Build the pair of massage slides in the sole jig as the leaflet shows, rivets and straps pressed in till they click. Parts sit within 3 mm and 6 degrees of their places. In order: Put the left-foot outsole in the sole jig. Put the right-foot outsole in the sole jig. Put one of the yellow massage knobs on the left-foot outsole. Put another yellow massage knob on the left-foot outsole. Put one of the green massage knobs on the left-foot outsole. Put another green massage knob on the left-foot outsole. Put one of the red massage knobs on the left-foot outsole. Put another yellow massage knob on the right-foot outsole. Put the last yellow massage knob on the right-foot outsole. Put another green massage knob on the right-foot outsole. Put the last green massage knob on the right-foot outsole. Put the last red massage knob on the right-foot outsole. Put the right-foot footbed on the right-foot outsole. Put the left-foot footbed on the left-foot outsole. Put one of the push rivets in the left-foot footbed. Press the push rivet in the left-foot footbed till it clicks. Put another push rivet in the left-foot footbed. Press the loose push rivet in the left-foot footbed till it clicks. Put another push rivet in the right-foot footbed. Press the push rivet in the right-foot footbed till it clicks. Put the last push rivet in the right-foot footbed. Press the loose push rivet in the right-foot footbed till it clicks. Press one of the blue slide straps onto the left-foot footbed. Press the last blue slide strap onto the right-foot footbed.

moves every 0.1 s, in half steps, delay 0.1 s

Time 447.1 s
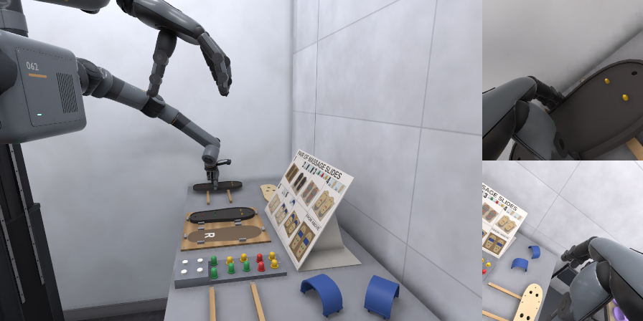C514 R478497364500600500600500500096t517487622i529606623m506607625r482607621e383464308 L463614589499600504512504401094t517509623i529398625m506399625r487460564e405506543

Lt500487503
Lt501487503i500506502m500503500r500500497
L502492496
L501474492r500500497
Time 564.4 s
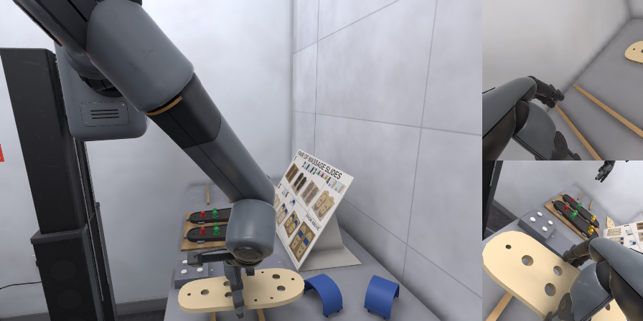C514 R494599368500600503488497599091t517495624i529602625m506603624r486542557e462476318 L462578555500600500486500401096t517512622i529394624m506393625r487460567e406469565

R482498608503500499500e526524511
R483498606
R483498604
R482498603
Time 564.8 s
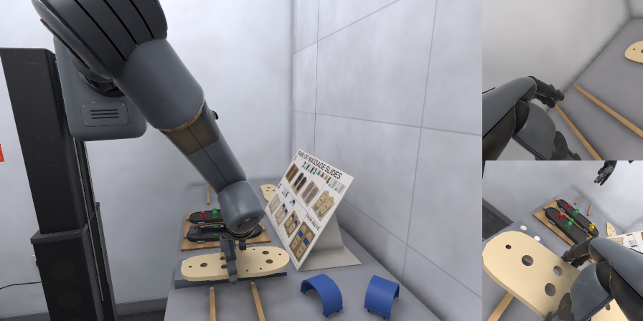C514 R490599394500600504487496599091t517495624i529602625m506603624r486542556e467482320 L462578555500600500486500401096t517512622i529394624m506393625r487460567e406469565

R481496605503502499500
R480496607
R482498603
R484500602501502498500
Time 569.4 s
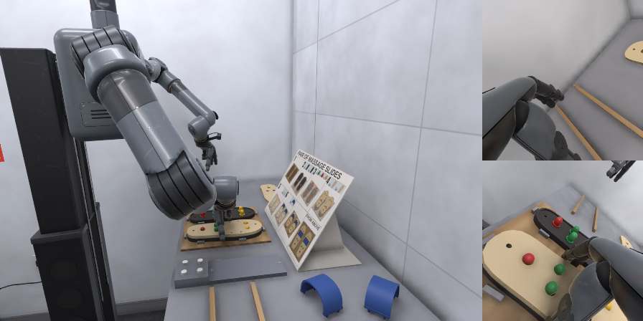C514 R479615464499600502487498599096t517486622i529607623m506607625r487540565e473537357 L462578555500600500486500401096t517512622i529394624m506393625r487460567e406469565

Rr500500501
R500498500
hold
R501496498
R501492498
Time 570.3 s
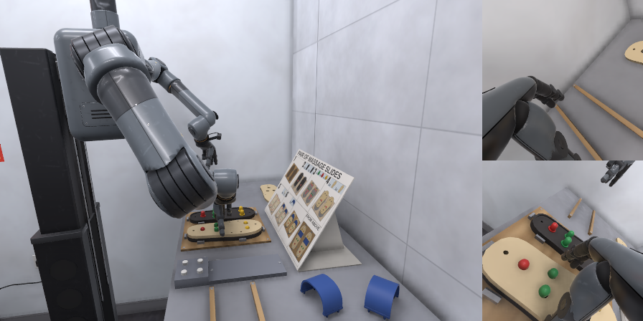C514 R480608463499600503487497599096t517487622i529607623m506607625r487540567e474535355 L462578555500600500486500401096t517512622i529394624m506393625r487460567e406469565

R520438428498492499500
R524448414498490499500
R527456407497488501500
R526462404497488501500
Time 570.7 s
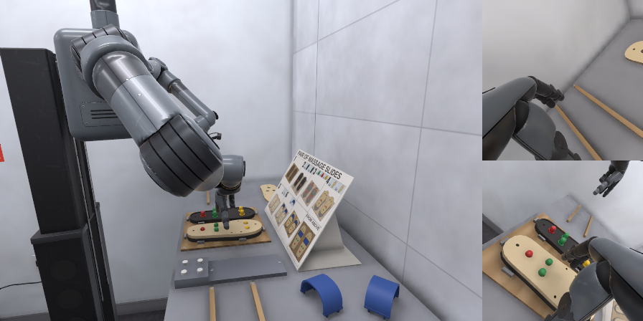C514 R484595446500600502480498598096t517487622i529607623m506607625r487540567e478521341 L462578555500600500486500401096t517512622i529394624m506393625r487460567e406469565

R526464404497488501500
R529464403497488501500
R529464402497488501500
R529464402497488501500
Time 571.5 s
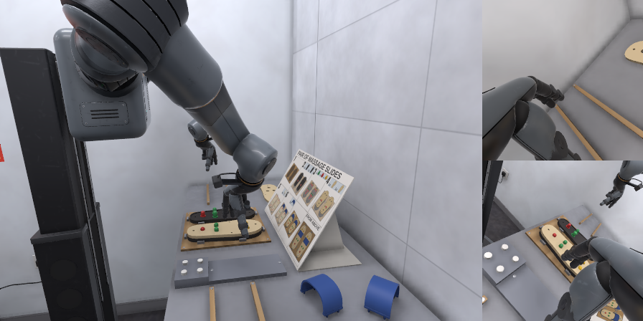C514 R495580406501600500465500594096t517487622i529607623m506607625r487540567e472480323 L462578555500600500486500401096t517512622i529394624m506393625r487460567e406469565

R508516482
R503506493
hold
hold
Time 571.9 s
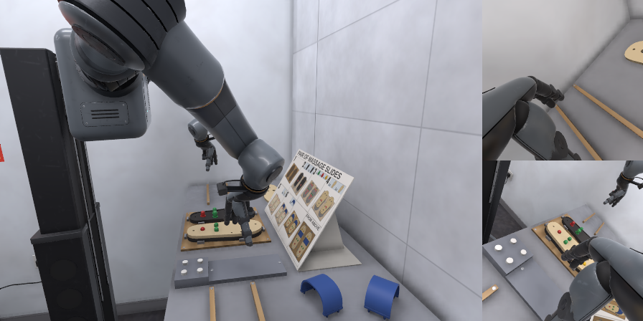C514 R496583402500600500463500593096t517487622i529607623m506607625r487540567e472480322 L462578555500600500486500401096t517512622i529394624m506393625r487460567e406469565

R500500500
L501500498
L501504492496498500500
L501510483487496499500
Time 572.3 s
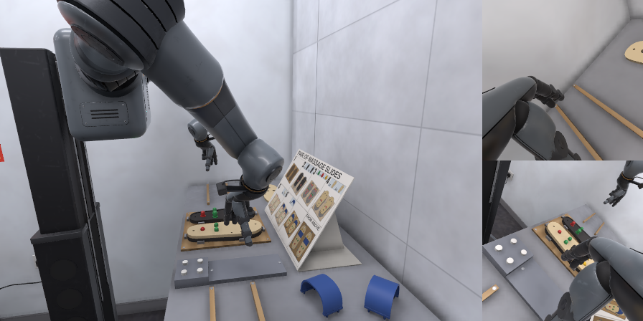C514 R496583402500600500463501593096t517487622i529607623m506607625r487540567e472480322 L462578554500600500486500401096t517512622i529394624m506393625r487460567e406469565

L500516474482494497500
L502518466476492494500
L506518455470490494500
L510518446465486491500
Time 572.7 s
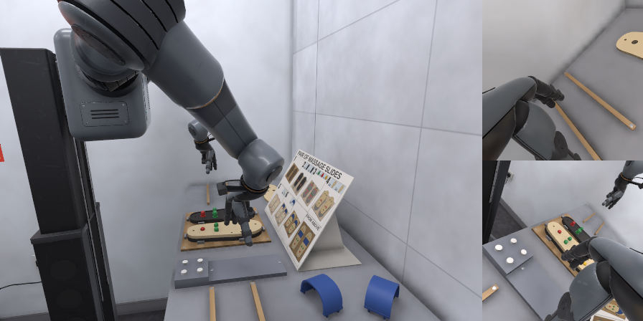C514 R496583402500600500463501593096t517487622i529607623m506607625r487540567e472480322 L463582547503599484492485402096t517512622i529394624m506393625r487460567e406469565

L516518437457482488500
L525512432452478486500
L535502430449474482500e491512501
L546492433447468477500
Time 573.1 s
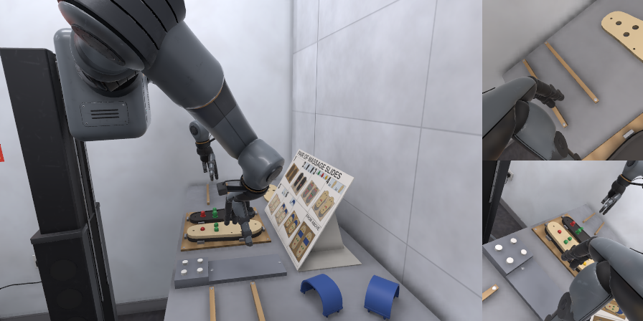C514 R496583402500600500463500593096t517487622i529607623m506607625r487540567e472480322 L466585534514590458501458409096t517512622i529394624m506393625r487460567e406471565

L563480440445460472500
L584466447442450468500
L604450460441444466500e499520502
L624432475439438465500e501526503
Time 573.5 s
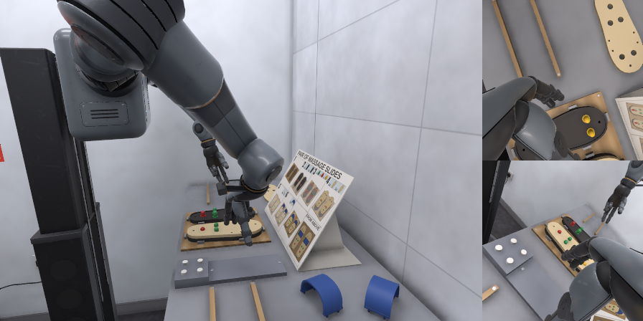C514 R496583402500600500463501593096t517487622i529607623m506607625r487540567e472480322 L481580519545561435514423437096t517512622i529394624m506393625r487460567e405473565

L637418491436432466500e510534502
L643406507434428467500e517536501
L642400524428426469500e522538501
L635398545425422472500e522542499
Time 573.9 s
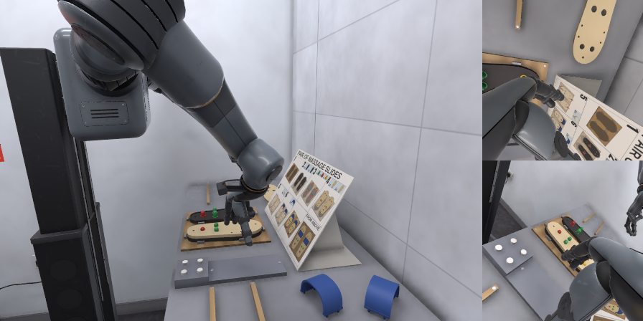C514 R496583402500600500463501593096t517487622i529607623m506607625r487540567e472480322 L512561517585516450512401488096t517512622i529394624m506393625r487460567e408480566

L622406570423420476500e519548497
L604416586420420479500e522550494
L585430602417420481500e518548493
L564450610414420482500e517552490
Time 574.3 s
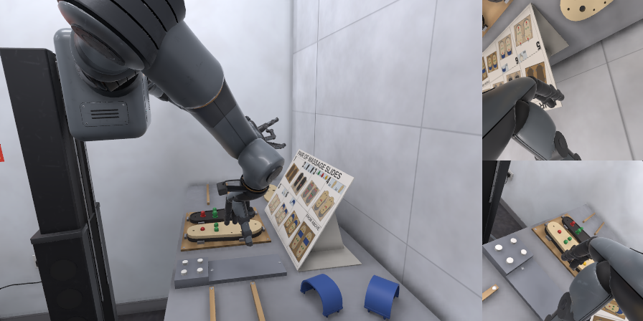C514 R496583402500600500463501593096t517487622i529607623m506607625r487540567e472480322 L542537535598486515480416550096t517512622i529394624m506393625r487460567e413490565

L547470614412422486500e518552488
L530492607411426490500e520554485
L515514596412430492500e518550484
L501534583411432494500e517548481
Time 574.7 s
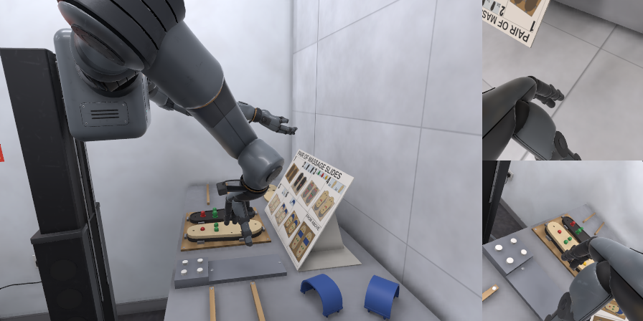C514 R496583402500600500463501593096t517487622i529607623m506607625r487540567e472480322 L551533561572510569439462569096t517512622i529394624m506393625r487460567e417500563

L490550568413436500500e515546480
L482560551415442500500e513544480
L478568532418446504500e511544479
L476570516423450506500e511538481
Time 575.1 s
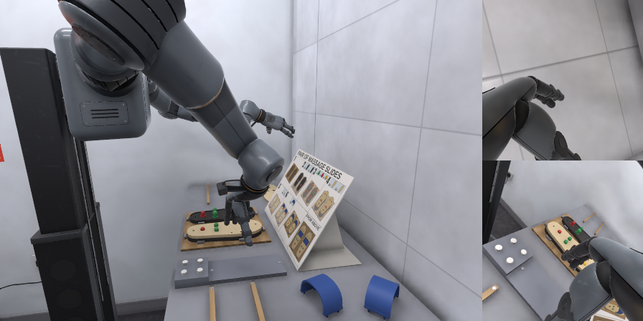C514 R496583402500600500463501593096t517487622i529607623m506607625r487540567e472480322 L547547575537560571411501546096t517512622i529394624m506393625r487460567e420510558

L476570500430456507500e511534481
L476562490436462507500e508528482
L477556482441466510500e507524483
L479548478448470510500e506522485
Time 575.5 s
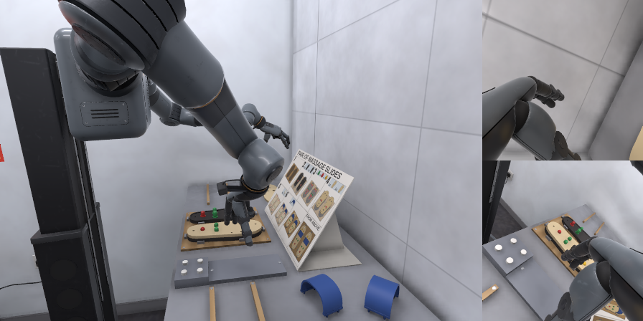C514 R496583402500600500463501593096t517487622i529607623m506607625r487540567e472480322 L542561574516589543402510516096t517512622i529394624m506393625r487460567e422518554

L484538476456476507500e504520486
L486530477463482506500e503516488
L489524480472486505500
L491516485479490504500
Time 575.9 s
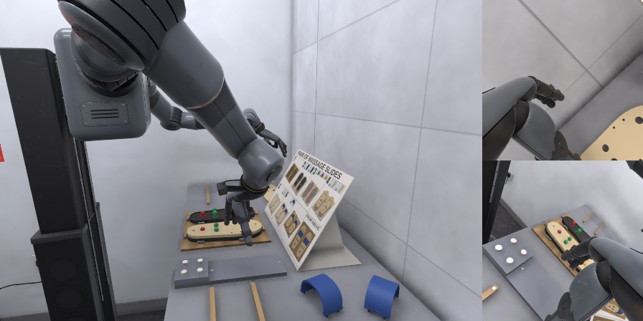C514 R496583402500600500463501593096t517487622i529607623m506607625r487540567e472480322 L537571568504600508400504493096t517512622i529394624m506393625r487460567e423522551

L495510491488494503500
L497504497495498502500
hold
hold
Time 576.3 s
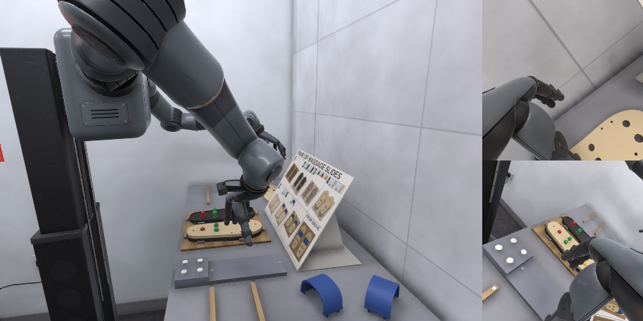C514 R496583402500600500463501593096t517487622i529607623m506607625r487540567e472480322 L536573566501600500401501489096t517512622i529394624m506393625r487460567e423523550

L500518500
L500538500
L500560500
L500578500
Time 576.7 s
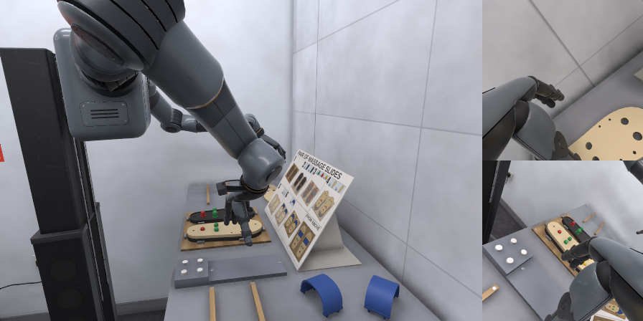C514 R496583402500600500463500593096t517487622i529607623m506607625r487540567e472480322 L536579566501600500401501489096t517512622i529394624m506393625r487460567e423524549

L500588500
L500590500
L500586500501500498500
L499576497
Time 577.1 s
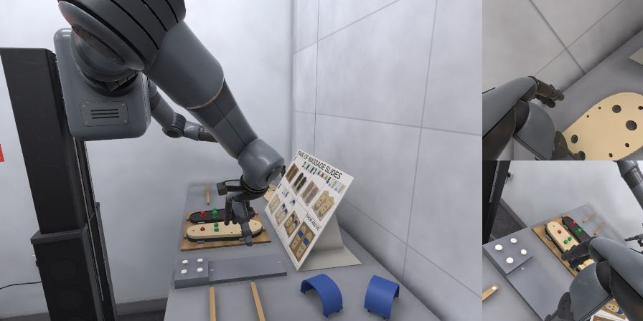C514 R496583402500600500463501593096t517487622i529607623m506607625r487540567e472480322 L537598566501600500401501489096t517512622i529394624m506393625r487460567e427529544

L499556497
L500536500
L499518502
L500506500
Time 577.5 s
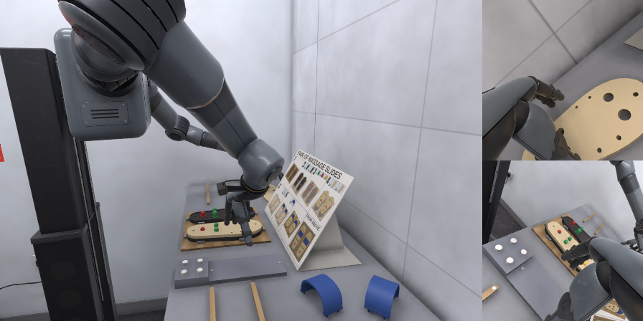C514 R496583402500600500463501593096t517487622i529607623m506607625r487540567e472480322 L537609566502600500401502489096t517512622i529394624m506393625r487460567e431532539

L500500500
hold
hold
L500504500
L502508501
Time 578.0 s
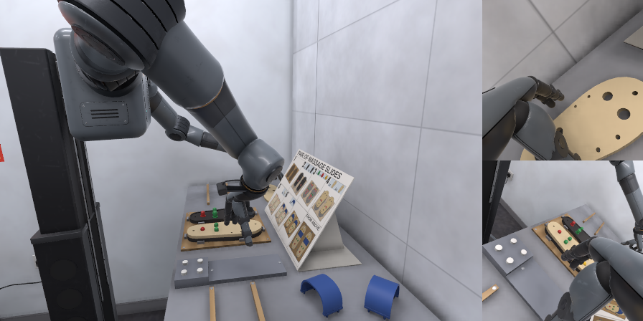C514 R496583402500600500463501593096t517487622i529607623m506607625r487540567e472480322 L537610566502600500401502489096t517512622i529394624m506393625r487460567e432532539

L502510501
L502510501
L503510499
L500510500
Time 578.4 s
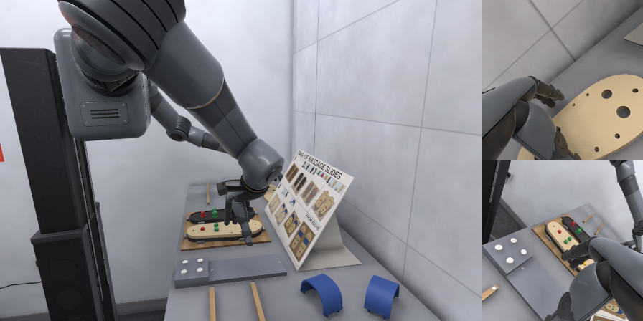C514 R496583402500600500463501593096t517487622i529607623m506607625r487540567e472480322 L537612566502600500401502489096t517512622i529394624m506393625r487460567e433532538

L500510500
L500510500
L500510500
L500512500
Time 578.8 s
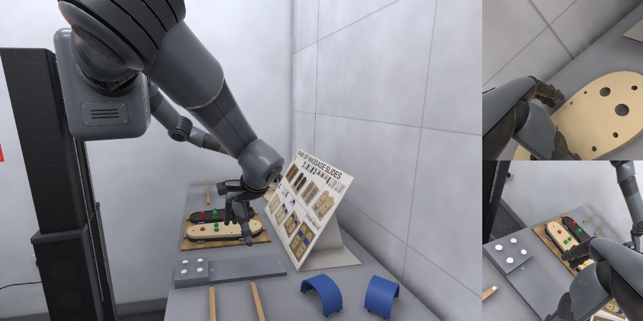C514 R496583402500600500463501593096t517487622i529607623m506607625r487540567e472480322 L537614566502600500401502489096t517512622i529394624m506393625r487460567e435532537

L500512500
L500510500
L500510500
L500508500
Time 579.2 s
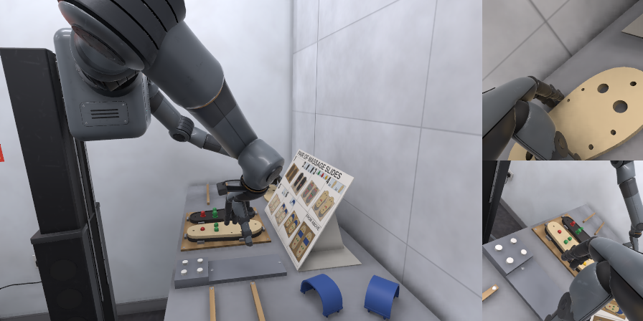C514 R496583402500600500463501593096t517487622i529607623m506607625r487540567e472480322 L537617566502600500401502489096t517512622i529394624m506393625r487460567e436532536

L498500499
hold
hold
hold
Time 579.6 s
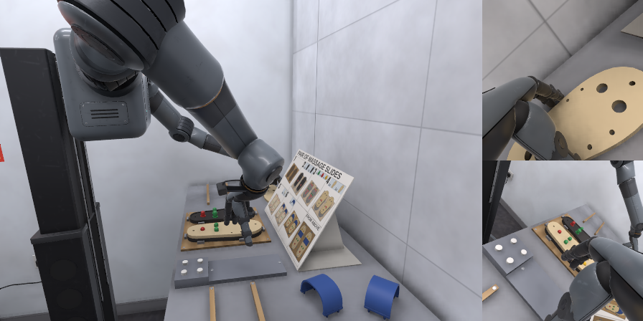C514 R496583402500600500463501593096t517487622i529607623m506607625r487540567e472480322 L537617566502600500401502489096t517512622i529394624m506393625r487460567e436533535

Lm500500499
hold
Lt500498500i499506501m500502499
Lt500492501i499511501m500508500
Lt500487502i499515501m500513501
Lt500495502i500500501m500513501
Li500503501m500499500
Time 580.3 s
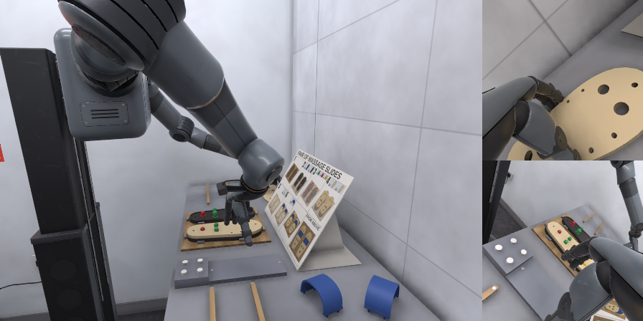C514 R496583402500600500463500593096t517487622i529607623m506607625r487540567e472480322 L537617566502600500401502489094t517511621i528401624m506400624r487460567e436532535

Lt500492504i500505501m500498500r500500498
L500502500t500488503i499509501m500501500r500500497
L500502500i499508501
Lm500503500r500500497
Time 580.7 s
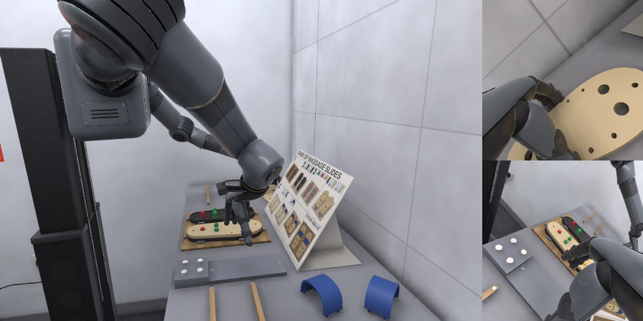C514 R496583402500600500463500593096t517487622i529607623m506607625r487540567e472480322 L537617566502600500401502489094t517511623i528400624m506401625r487460566e436532535

L500504500t501489503r500500497
hold
Lr500500497
hold
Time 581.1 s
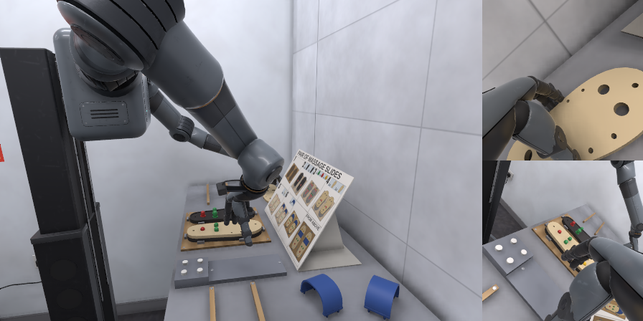C514 R496583402500600500463500593096t517487622i529607623m506607625r487540567e472480322 L537617566502600500401502489093t516510622i528400624m506402624r487460561e437532535

hold
L500480500r500499498
L494458499500498500500
L479440493500490500500
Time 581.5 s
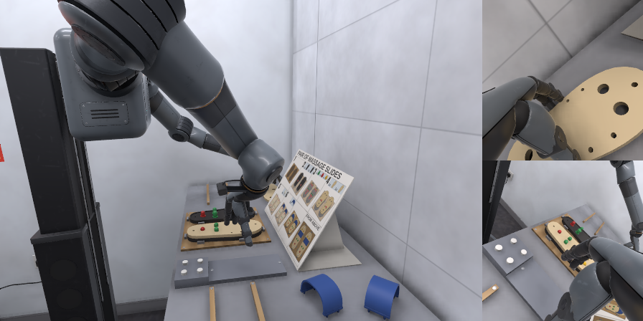C514 R496583402500600500463500593096t517487622i529607623m506607625r487540567e472480322 L537614566502600500401502488092t516509622i529400624m506401624r487459559e435532536

L461436485500480500500t502491503i499509502r500499498
L445448481501472503500
L436468477501466503500
L435484474501464503500
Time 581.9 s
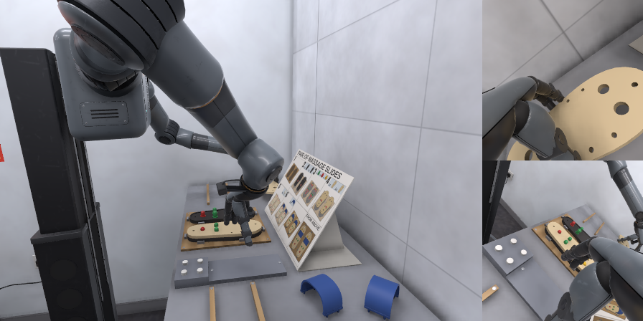C514 R496583402500600500463500593096t517487622i529607623m506607625r487540567e472480322 L527602563500600501404501472093t517510623i528400624m506401624r487458557e420535540

L438494471499464502500
L443498467499464502500
L445498461501466503500
L450496454501466503500
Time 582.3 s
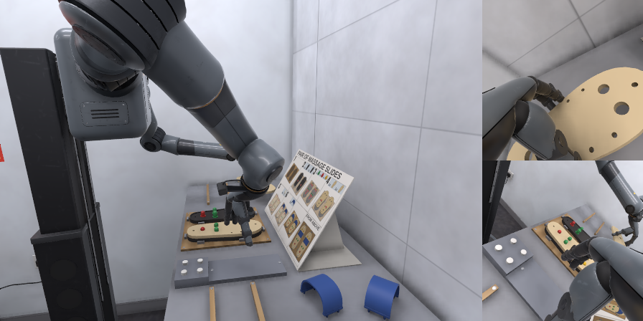C514 R496583402500600500463501593096t517487622i529607623m506607625r487540567e472480322 L514600556499600501415500447093t517510623i528400624m506402624r487458557e405542534

L452498449499464502500
L456500446499464502500
L460500441499464502500
L463498438500466500500
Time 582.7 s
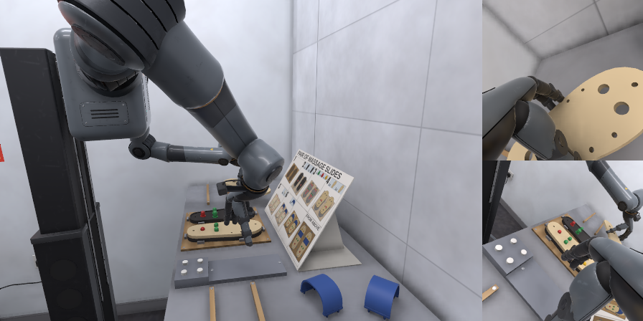C514 R496583402500600500463501593096t517487622i529607623m506607625r487540567e472480322 L503599546498600501433499426093t517510623i528400624m506402624r487458557e397547523

L464498437500466500500t500490503r500499500
L465500435499464502500
L465500435499464502500e496512448
L465498435501466503500
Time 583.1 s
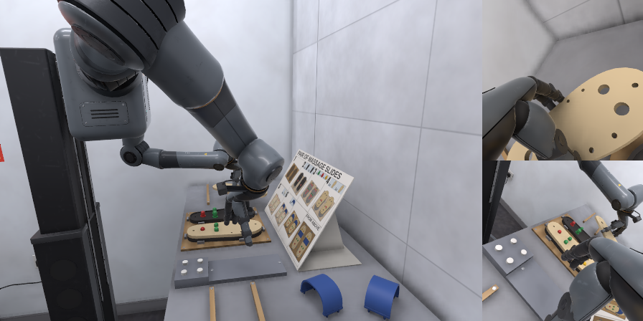C514 R496583402500600500463501593096t517487622i529607623m506607625r487540567e472480322 L495599533499600500455499411093t517510623i528400624m506402624r486457556e394551511

L465498435501466503500
L465500435499466502500e498506469
L465500435500466500500e501502494
L464500437500464500500e502502490
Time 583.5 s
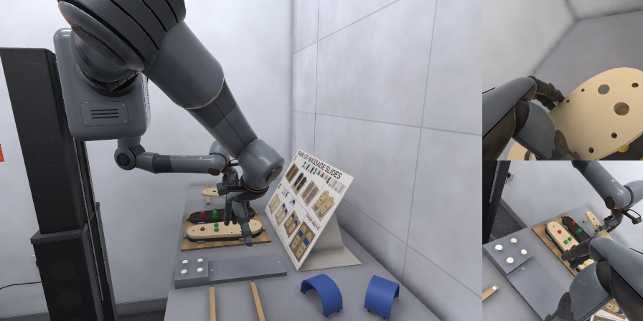C514 R496583402500600500463500593096t517487622i529607623m506607625r487540567e472480322 L487598519499600500480500402093t517510623i528400624m506402624r486457557e392553501

L465502439499466502500e503504467
L467508440499468502500e502504451
L470514443499470502500e501502452
L480520461499480502500e502500466
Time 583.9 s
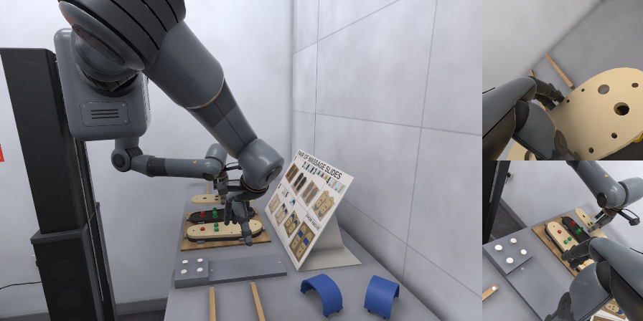C514 R496583402500600500463501593096t517487622i529607623m506607625r487540567e472480322 L479600506499600499506499400093t517510623i528400624m506402624r486457557e392554495

L488526477500488500500
L495518491
hold
L500500500
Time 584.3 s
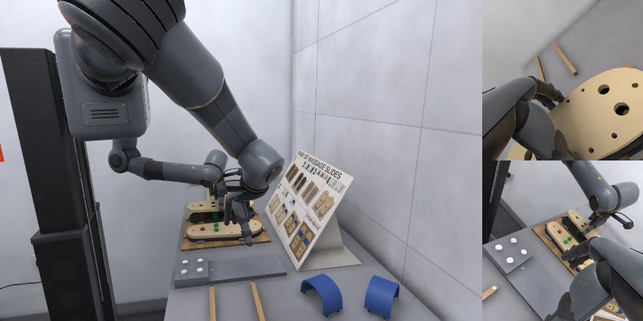C514 R496583402500600500463501593096t517487622i529607623m506607625r487540567e472480322 L476604502499600499514500401093t517510623i528400624m506402624r486457557e392553490

hold
L500500500
L502504501
L504508502498500499500
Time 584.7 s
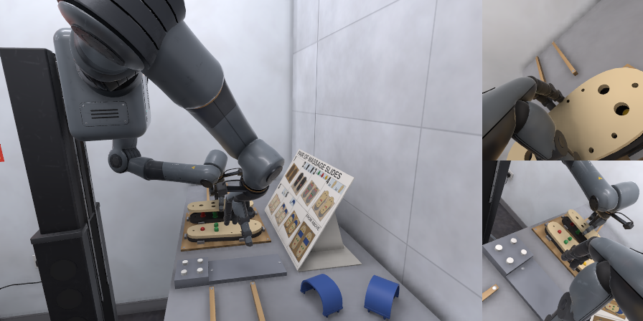C514 R496583402500600500463500593096t517487622i529607623m506607625r487540567e472480322 L476604502499600499514499401093t517510623i528400624m506402624r486457557e392553490

L506510502
L505510504
L504510502
L500510500
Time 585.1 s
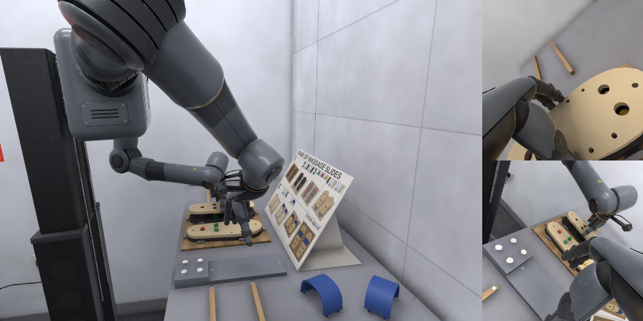C514 R496583402500600500463500593096t517487622i529607623m506607625r487540567e472480322 L477606502499600498514499401093t517510623i528400624m506402624r486457557e393554490

L500510500
L499510502
L500510500
L498510499
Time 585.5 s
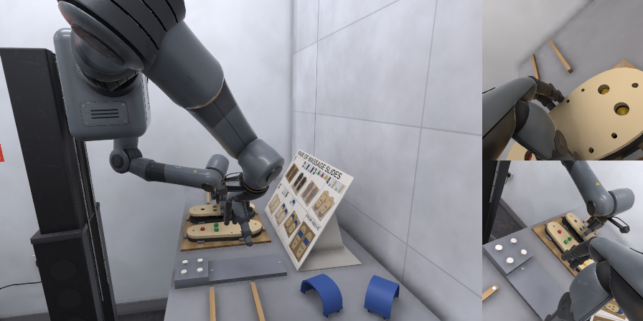C514 R496583402500600500463500593096t517487622i529607623m506607625r487540567e472480322 L478608502499600498514499401093t517510623i528400624m506402624r486457557e393554490

L500510500
L500512500
L500512500
L500510500
